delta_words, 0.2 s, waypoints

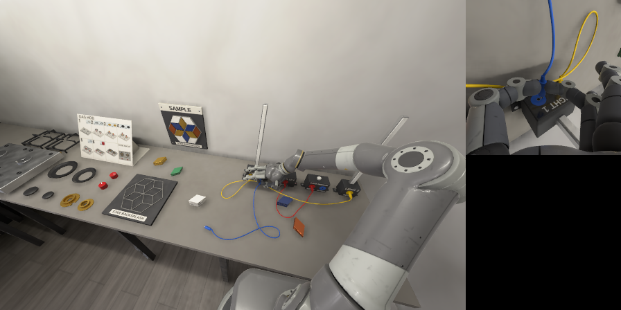R 149 704 553, -55 81 19, -80 -58 18, 4, tips 0 -16 156, 30 94 176, 0 11 159, -30 95 176. Base. Camera 752, 0 67 75, 100 0 0

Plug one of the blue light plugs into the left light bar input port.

R left 2 down 15 away 3 tipright 1 close 4t500523485i500500500m500466473r500500500 B500500500
